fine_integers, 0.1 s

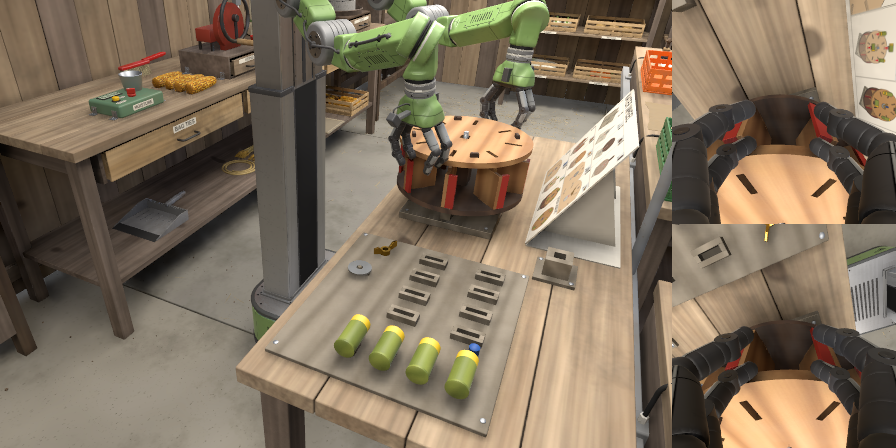R 413 -356 982, 5 13 -99, -94 33 -1, 50, tips 18 -33 146, 18 33 147, -18 33 147, -18 -33 147. L 527 -35 985, -4 -12 -99, 94 -33 1, 50, tips 18 33 147, 18 -33 147, -18 -34 147, -18 33 147. Base. Camera 684 -1319 1414, -37 77 -52, 90 44 1
41269,-35611,98169,-17481,24671,1129,4987,1807,-3299,14641,1842,3287,14671,-1842,3276,14734,-1842,-3337,14683,52709,-3488,98461,24980,17713,-1486,4955,1842,3300,14675,1842,-3256,14666,-1842,-3358,14686,-1842,3269,14657,0,0,0

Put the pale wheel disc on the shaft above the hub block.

41336,-35396,97365,-17460,24603,1209,5017,1807,-3218,14643,1842,3280,14672,-1842,3275,14724,-1842,-3310,14667,52560,-3809,97651,25010,17596,-1551,5021,1842,3314,14674,1842,-3252,14665,-1842,-3345,14665,-1842,3271,14663,-5,-1,3
